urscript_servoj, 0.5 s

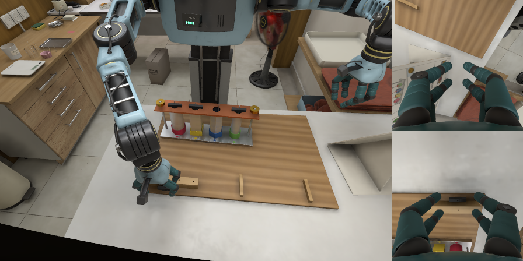R joints 79 1 -92 34 87 -81 120, 598 -64 85, -3 0 -100, 7 -100 0, 57, tips 19 -37 131, 19 37 131, -19 37 131, -19 -37 131. L joints 114 113 -106 127 -94 100 -140, 298 449 202, 0 0 -100, -91 -42 0, 19, tips 19 18 131, 19 -18 131, -19 -18 131, -19 18 131. Torso joints 725. Base. Camera 816 97 608, -63 -14 -76, -16 99 -4
servoj([1.3848, 0.0109, -1.6115, 0.6014, 1.5119, -1.4130, 2.0992]) # right
rq_move(124) # right
set_thumb([0.019, -0.037, 0.131]) # right
set_index([0.019, 0.037, 0.131]) # right
set_middle([-0.019, 0.037, 0.131]) # right
set_ring([-0.019, -0.037, 0.131]) # right
servoj([1.9813, 1.9711, -1.8558, 2.2184, -1.6384, 1.7371, -2.4477]) # left
rq_move(212) # left
set_thumb([0.019, 0.018, 0.131]) # left
set_index([0.019, -0.018, 0.131]) # left
set_middle([-0.019, -0.018, 0.131]) # left
set_ring([-0.019, 0.018, 0.131]) # left
set_torso([0.725])
set_base([0.000, 0.000, 0.0000])

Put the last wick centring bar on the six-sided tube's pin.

servoj([1.3848, 0.0250, -1.5910, 0.6266, 1.4932, -1.4244, 2.1095]) # right
rq_move(123) # right
set_thumb([0.019, -0.036, 0.131]) # right
set_index([0.019, 0.036, 0.131]) # right
set_middle([-0.019, 0.036, 0.131]) # right
servoj([2.0412, 1.9509, -1.8098, 2.2078, -1.5876, 1.8316, -2.4360]) # left
set_middle([-0.019, -0.019, 0.131]) # left
set_torso([0.696])
